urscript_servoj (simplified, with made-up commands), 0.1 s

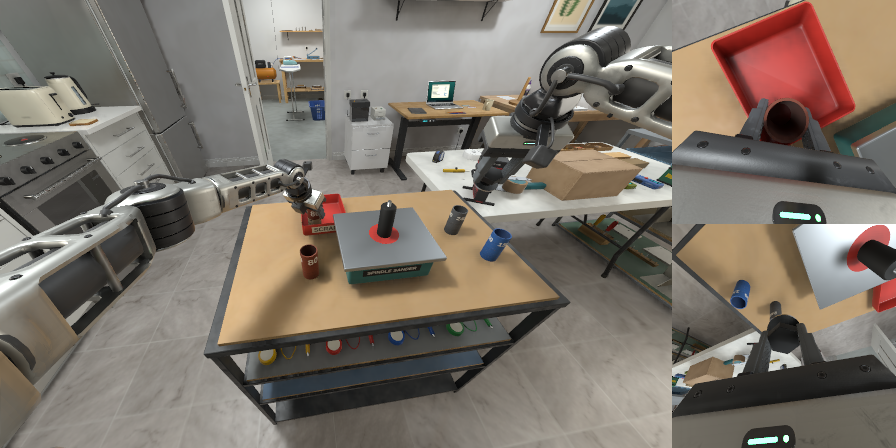R joints 99 39 -85 80 -99 85 -142, 590 -220 292, 37 0 -93, -5 100 -1, 36. L joints 76 22 -88 46 -101 50 8, 684 190 71, 46 -15 -88, -31 -95 0, 44. Torso joints 449. Base. Head 11 40. Camera 123 16 512, 75 14 -64, 18 -98 0
right: servoj([1.7337, 0.6798, -1.4842, 1.3975, -1.7245, 1.4907, -2.4730])
right: rq_move(172)
left: servoj([1.3219, 0.3924, -1.5323, 0.8043, -1.7685, 0.8747, 0.1397])
left: rq_move(154)
set_torso([0.449])
set_base([0.000, 0.000, 0.0000])
set_head([0.1852, 0.6989])

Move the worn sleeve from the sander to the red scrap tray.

right: servoj([1.7338, 0.6793, -1.4841, 1.3966, -1.7245, 1.4910, -2.4734])
right: rq_move(178)
left: servoj([1.3211, 0.3843, -1.5280, 0.7867, -1.7580, 0.8820, 0.1253])
left: rq_move(105)
